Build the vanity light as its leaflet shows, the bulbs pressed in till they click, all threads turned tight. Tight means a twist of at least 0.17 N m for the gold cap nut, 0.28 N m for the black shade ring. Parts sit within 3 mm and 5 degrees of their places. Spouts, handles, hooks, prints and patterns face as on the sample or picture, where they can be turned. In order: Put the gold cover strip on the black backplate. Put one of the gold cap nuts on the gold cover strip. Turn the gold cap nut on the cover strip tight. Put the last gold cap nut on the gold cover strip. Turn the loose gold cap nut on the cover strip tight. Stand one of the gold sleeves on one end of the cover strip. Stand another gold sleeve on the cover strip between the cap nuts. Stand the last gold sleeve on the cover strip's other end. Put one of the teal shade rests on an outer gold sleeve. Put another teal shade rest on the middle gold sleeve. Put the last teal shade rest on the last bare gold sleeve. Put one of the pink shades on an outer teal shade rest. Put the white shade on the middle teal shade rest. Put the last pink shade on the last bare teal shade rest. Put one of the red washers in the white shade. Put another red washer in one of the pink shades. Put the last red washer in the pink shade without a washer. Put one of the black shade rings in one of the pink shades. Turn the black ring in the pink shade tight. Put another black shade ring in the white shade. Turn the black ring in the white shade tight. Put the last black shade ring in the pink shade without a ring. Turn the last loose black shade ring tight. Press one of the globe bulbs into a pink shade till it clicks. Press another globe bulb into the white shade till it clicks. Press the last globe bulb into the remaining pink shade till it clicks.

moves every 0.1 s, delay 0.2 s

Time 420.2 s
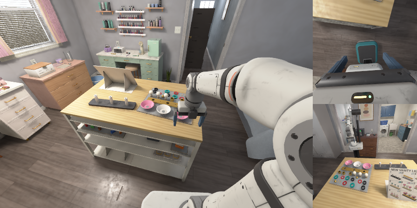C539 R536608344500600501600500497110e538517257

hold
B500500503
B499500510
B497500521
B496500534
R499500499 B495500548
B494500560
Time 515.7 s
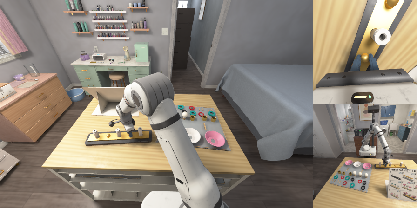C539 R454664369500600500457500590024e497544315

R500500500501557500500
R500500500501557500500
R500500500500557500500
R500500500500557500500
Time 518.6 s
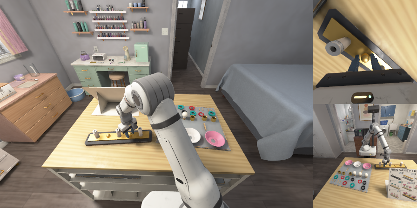C539 R454664369500600500437500422033e497544315

R500500500500445500500
R500500500500443500500
R500499500500443500500
R500499499499443500500
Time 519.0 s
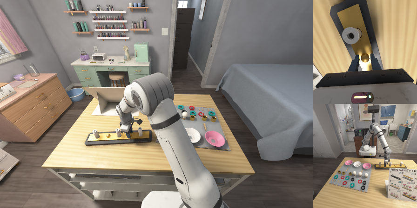C539 R454664369500600500504500400033e497544315

R500500499499443500500
R500500500500443501500
R500500500500442501500
R500499500500442500500
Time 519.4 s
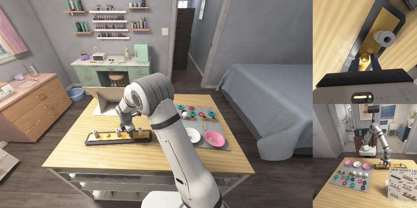C539 R454664369500600500577500436033e497544315

R500500500500443500500
R500500500499443500500
R501500500499443500500
R500500500500443500500
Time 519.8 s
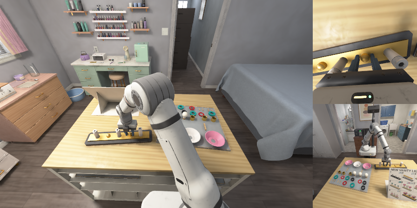C539 R454664369500600500599500515033e497544315

R500499500500443500500
R500499500500443500500
R500500500500443500500
R500500500500443500500
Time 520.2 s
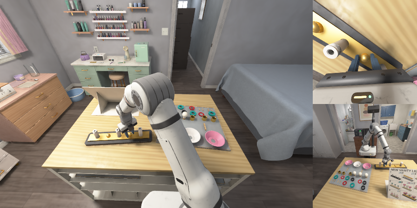C539 R454664369500600500556500583033e497544315

R500499500500443500500
R500499500500443500500
R500500500499442500500
R500500499499442500500
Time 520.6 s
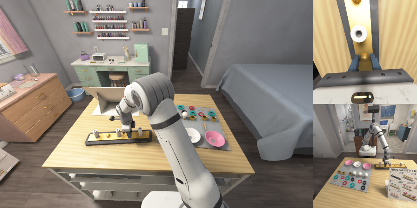C539 R454664369500600500476500597033e497543315

R500500500500443500500
R500499500500443501500
R500500500500443501500
R500500500500443500500
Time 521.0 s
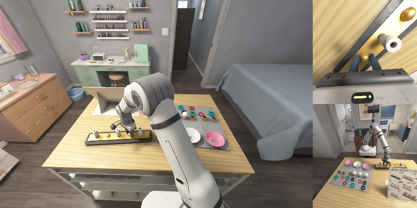C539 R454664369500600500417500556033e497544315

R500500500500443500500
R500499500500447500500
R501500500500466500500
R500500499500487500500
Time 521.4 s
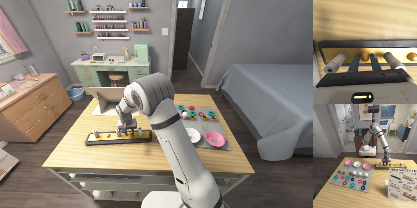C539 R454664369500600500405500468033e497544315

hold
R500499500500500500485
hold
hold
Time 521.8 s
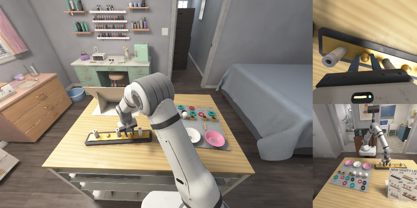C539 R454664369500600500410500457033e497543315

hold
hold
R500500500500500500495
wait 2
R500500500500523500500
R500500500500547500500
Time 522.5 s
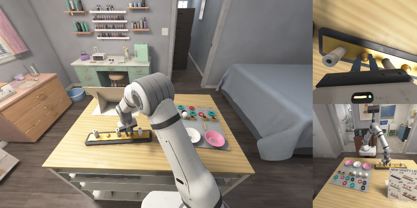C539 R454664369500600500410500457022e497543315

R500500500500557500500
R500500500500557500500
R500500500500557500500
R500500500500557500500
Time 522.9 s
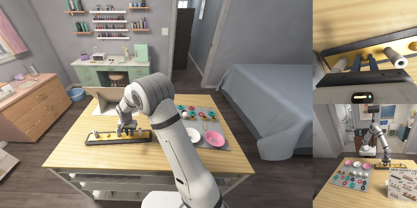C539 R454664369500600500404500529022e497543315

R500500500500557499500
R500500500500557499500
R500500500500557499500
R500500500501557500500
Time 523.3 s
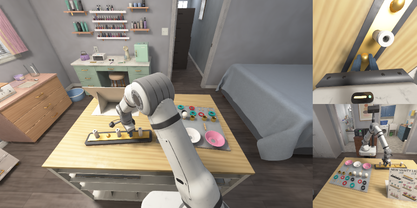C539 R454664369500600500448500586022e497544315

R500500500501557500500
R500501500500558500500
R500501500500558500500
R500501500500557499500
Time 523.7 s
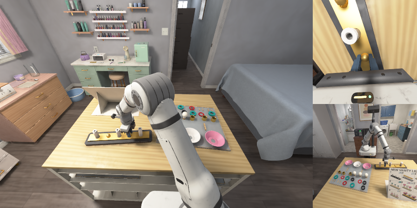C539 R454664369500600500529500596022e497543315

R500501500500557499500
R500501500500557500500
R500501500501557500500
R500501500501557500500
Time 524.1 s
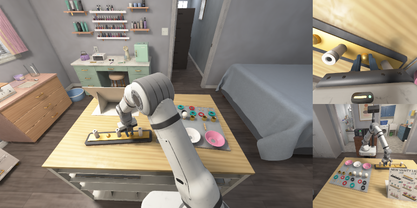C539 R454664369500600500591500542022e497544315

R500501500500557500500
R500501500500558500500
R500501500500558499500
R500501500500557499500
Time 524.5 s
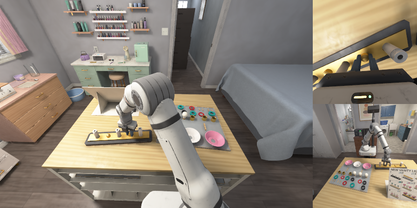C539 R454664369500600500592500461022e497544315

R500501500500557500500
R500501500500557500500
R501501500500557500500
R501501500501557499500
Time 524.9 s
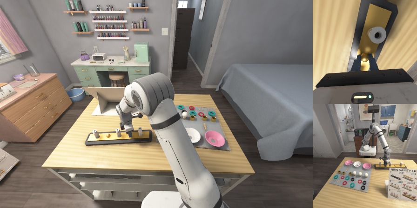C539 R454664369500600500523500403022e497544315

R501501500501558499500
R501501500500554500500
R500501500500534500500
hold
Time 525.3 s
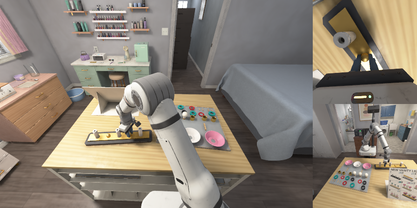C539 R454664369500600500444500417022e497544315

R500501500500502500500
hold
R500501500500500500510
hold
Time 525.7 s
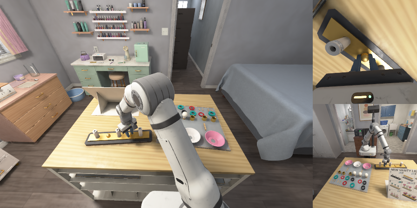C539 R454664369500600500435500424022e497544315

hold
hold
R500499500500496500500
R500499500500476500500
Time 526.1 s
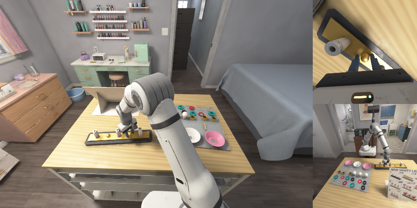C539 R454664369500600500435500424032e497544315

R500499500500455500500
R500500500500445500500
R500500500500443500500
R500500500500443500500
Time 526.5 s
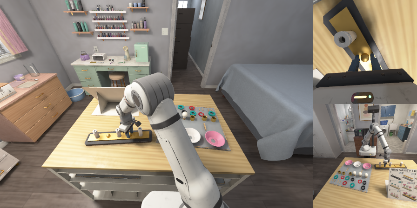C539 R454664369500600500483500401032e497544315

R500499500500443500500
R500500500499443500500
R500500500499443500500
R501500500499443500500
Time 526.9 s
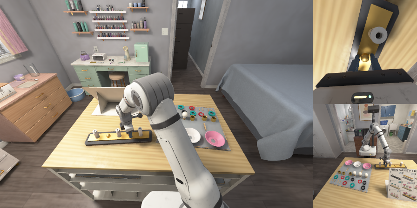C539 R454664369500600500562500421032e497544315

R501499500500443501500
R500500500500442501500
R500500500500442500500
R500500499500443500500
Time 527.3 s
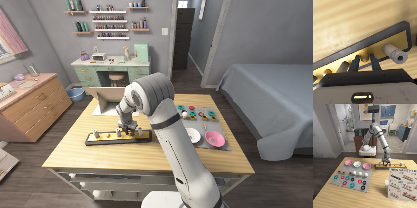C539 R454664369500600500598500483032e497544315

R500500499500443500500
R500500500500443500500
R500500500499443500500
R500500500499443500500
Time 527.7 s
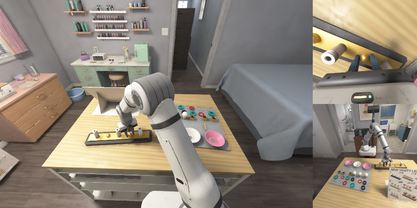C539 R454664369500600500572500570032e497544315

R500499500500443500500
R500499500500443500500
R500500500500443500500
R500500500500443500500
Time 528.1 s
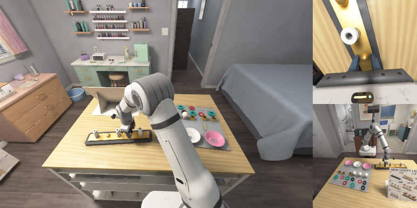C539 R454664369500600500507500600032e497544315

R500500500500442500500
R500499500500442500500
R500500500500443500500
R500500500499443501500
